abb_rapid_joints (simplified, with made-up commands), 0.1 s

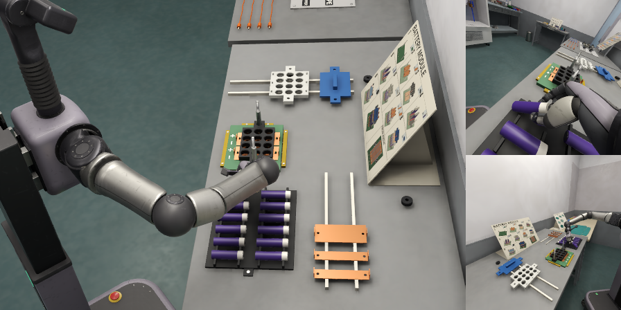R joints 104 82 60 100 -43 -61 -42, 399 -238 52, -38 32 -87, 64 77 0, 10, tips 12 24 105, 13 56 106, 5 37 59, -8 34 53. Torso joints 759. Base. Camera -195 -1310 1263, 36 65 -67, 82 -56 -9
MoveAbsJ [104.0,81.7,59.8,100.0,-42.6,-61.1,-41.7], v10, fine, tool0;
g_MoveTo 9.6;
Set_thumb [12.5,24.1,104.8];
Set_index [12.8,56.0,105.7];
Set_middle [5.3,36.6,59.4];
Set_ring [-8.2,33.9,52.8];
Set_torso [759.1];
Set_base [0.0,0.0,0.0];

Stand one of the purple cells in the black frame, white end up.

MoveAbsJ [106.2,84.6,60.3,105.4,-45.3,-61.2,-37.2], v300, fine, tool0;
g_MoveTo 0.0;
Set_thumb [12.8,27.3,104.2];
Set_index [13.1,53.1,105.2];
Set_middle [5.2,36.5,59.8];
Set_ring [-8.3,33.9,52.7];
Set_base [0.0,-0.2,0.0];
